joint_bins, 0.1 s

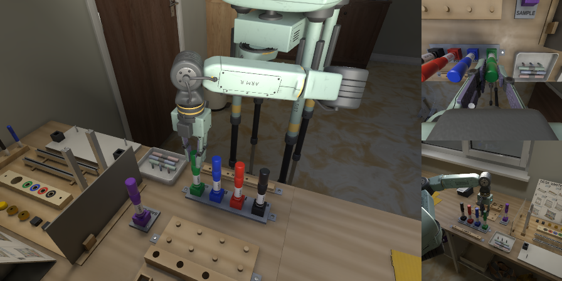R joints -65 105 73 117 69 98 112, 629 23 896, 0 0 -100, 21 -98 0, 23. Torso joints 560. Base. Camera 1020 357 1355, -64 -46 -62, -57 82 -2

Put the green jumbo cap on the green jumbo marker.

128 127 129 128 129 127 128 79 128 128 128 128
